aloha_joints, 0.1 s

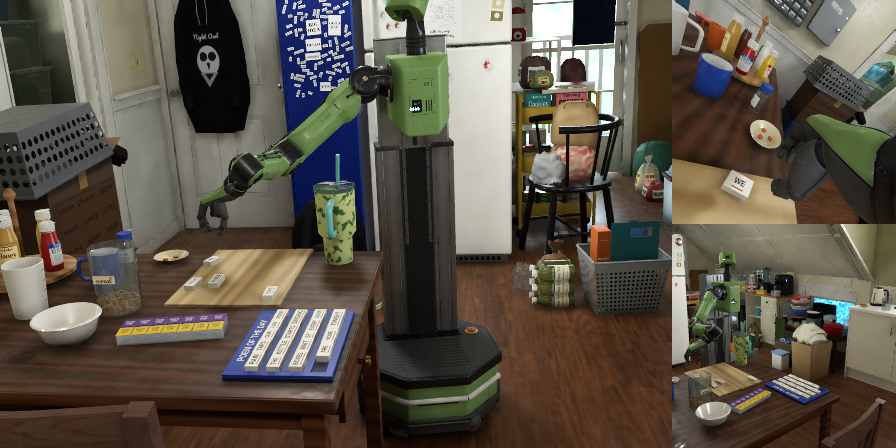R joints 22 50 72 -110 95, 391 -637 97, -8 -12 -99, -52 -84 15, 30, tips 15 25 124, 24 70 125, 6 70 125, -10 40 66. Torso joints 643. Base. Camera 2329 -329 653, -96 2 -28, 4 100 -7
[0.384, 0.874, 1.264, -1.924, 1.660, 0.31, 0.015, 0.025, 0.124, 0.024, 0.070, 0.125, 0.006, 0.070, 0.125, -0.010, 0.040, 0.066, 0.643, 0.000, 0.000, 0.000]

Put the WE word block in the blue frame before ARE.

[0.413, 0.857, 1.212, -1.887, 1.643, 0.33, 0.015, 0.023, 0.124, 0.024, 0.071, 0.125, 0.006, 0.071, 0.125, -0.010, 0.040, 0.066, 0.643, 0.000, 0.000, 0.000]
